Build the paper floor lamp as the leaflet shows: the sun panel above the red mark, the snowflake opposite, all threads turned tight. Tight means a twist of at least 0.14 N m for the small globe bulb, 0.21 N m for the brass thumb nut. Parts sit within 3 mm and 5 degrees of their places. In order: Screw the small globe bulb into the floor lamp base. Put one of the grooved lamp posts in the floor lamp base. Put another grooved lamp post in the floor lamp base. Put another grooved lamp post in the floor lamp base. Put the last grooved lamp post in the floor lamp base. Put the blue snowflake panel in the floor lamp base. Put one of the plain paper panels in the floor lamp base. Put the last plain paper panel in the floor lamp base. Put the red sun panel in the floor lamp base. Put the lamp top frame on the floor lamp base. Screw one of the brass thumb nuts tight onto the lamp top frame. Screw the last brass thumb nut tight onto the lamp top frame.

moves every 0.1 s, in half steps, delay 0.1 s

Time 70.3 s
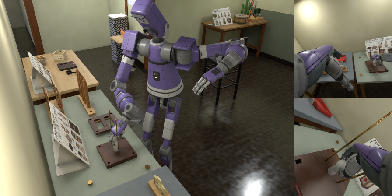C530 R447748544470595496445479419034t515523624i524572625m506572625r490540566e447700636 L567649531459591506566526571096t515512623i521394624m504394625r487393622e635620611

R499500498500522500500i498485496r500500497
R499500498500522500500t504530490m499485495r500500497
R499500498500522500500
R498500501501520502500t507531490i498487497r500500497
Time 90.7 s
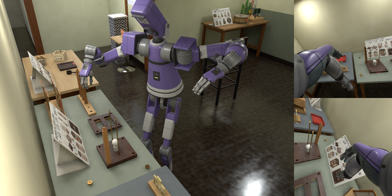C530 R401678604500600499464499407040t515519624i524574626m506575625r490540566e410670688 L567649531458591506566526571096t515512623i521394624m504394625r487393622e635620611

R456502600502524499500e550540547
R456506600502524499500
R457508602503524501500
R455512603504524500500
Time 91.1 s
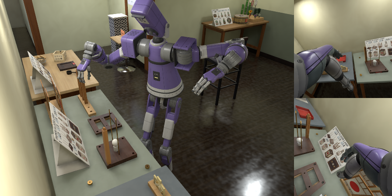C530 R391678628500600498447499415040t515519624i524574626m506575625r490540566e423679701 L567649531458591506566526571096t515512623i521394624m504394625r487393622e635620611

R454514601502524499500t500499500i500501500e547512546
R455516598502524499500e547508546
R458518599503524501500e545512531
R458522599503524501500
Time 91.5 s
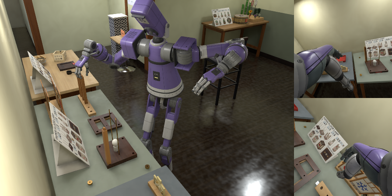C530 R383680647500600499434499425041t515519624i524575626m506575625r490540566e431682708 L568649531458591506566526571096t515512623i521394624m504394625r487393622e635620611

R457528597502524499500
R456530600502526499500
R458532599502524499500
R460532594500524500500
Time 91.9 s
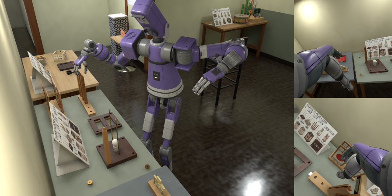C530 R374686668500600499422500438042t515518624i524575626m506575625r490540566e440685712 L567649531459591506566526571096t515512623i521394624m504394625r487393622e635620611

R462532586501522502500
R470526571503518501500
R478520554502514499500
R487512529
